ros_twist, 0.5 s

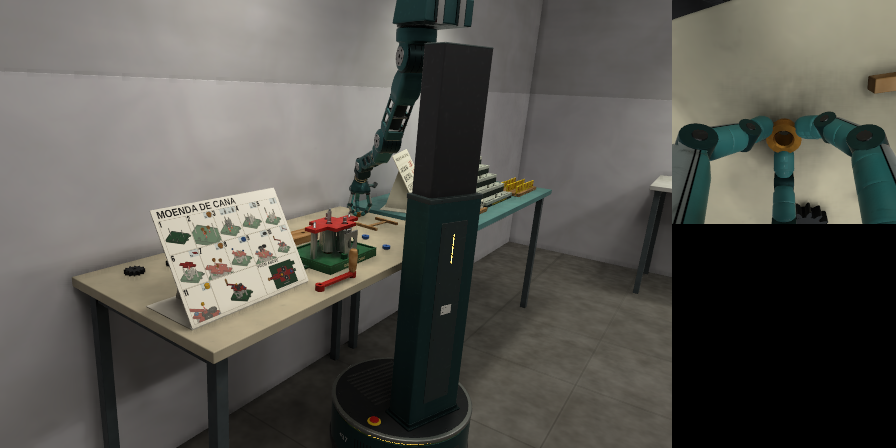R 534 -146 21, 0 0 -100, -90 43 0, 22, tips 0 -19 151, 17 10 151, -17 10 151. Base. Camera -1232 1175 576, 80 -54 -27, -55 -83 4

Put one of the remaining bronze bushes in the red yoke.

twist: {linear: {x: -0.036, y: 0.045, z: 0.051}, angular: {x: -0.01, y: 0.01, z: 0.09}}
gripper: {position: 0.007}
thumb: {thumb_x: 0.000, thumb_y: 0.000, thumb_z: 0.000}
index: {index_x: 0.000, index_y: 0.000, index_z: 0.000}
middle: {middle_x: 0.000, middle_y: 0.000, middle_z: 0.000}
cmd_vel: {linear: {x: 0.000, y: 0.000}, angular: {z: 0.000}}
